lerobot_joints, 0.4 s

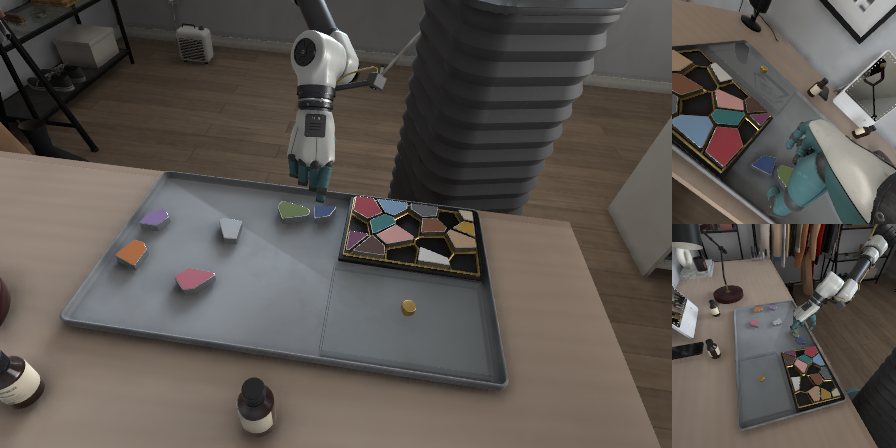R joints -43 55 111 10 -31 52, 284 -432 69, 0 0 -100, 99 -13 0, 38, tips 15 9 118, 15 80 114, 6 43 74, -10 40 66, -22 39 60. Torso joints 429. Base. Camera 860 -500 544, -71 12 -70, 12 99 5
{"j1.pos": -43.5, "j2.pos": 55.4, "j3.pos": 111.3, "j4.pos": 9.9, "j5.pos": -31.3, "j6.pos": 51.9, "grip.pos": 39, "thumb_x.pos": 15.2, "thumb_y.pos": 9.0, "thumb_z.pos": 117.6, "index_x.pos": 15.5, "index_y.pos": 80.4, "index_z.pos": 114.4, "middle_x.pos": 5.9, "middle_y.pos": 43.3, "middle_z.pos": 74.3, "ring_x.pos": -9.5, "ring_y.pos": 39.7, "ring_z.pos": 66.2, "little_x.pos": -21.7, "little_y.pos": 39.3, "little_z.pos": 59.8, "t1.pos": 429.3, "forward.pos": 0.0, "left.pos": 0.0, "turn_left.pos": 0.0}

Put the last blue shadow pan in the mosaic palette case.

{"j1.pos": -43.3, "j2.pos": 55.9, "j3.pos": 111.2, "j4.pos": 12.4, "j5.pos": -29.8, "j6.pos": 48.1, "grip.pos": 24, "thumb_x.pos": 16.4, "thumb_y.pos": 19.7, "thumb_z.pos": 106.4, "index_x.pos": 16.4, "index_y.pos": 73.2, "index_z.pos": 107.7, "middle_x.pos": 5.9, "middle_y.pos": 43.6, "middle_z.pos": 74.1, "ring_x.pos": -9.6, "ring_y.pos": 39.9, "ring_z.pos": 65.7, "little_x.pos": -21.6, "little_y.pos": 39.3, "little_z.pos": 59.9, "t1.pos": 429.3, "forward.pos": 0.0, "left.pos": 0.0, "turn_left.pos": 0.0}
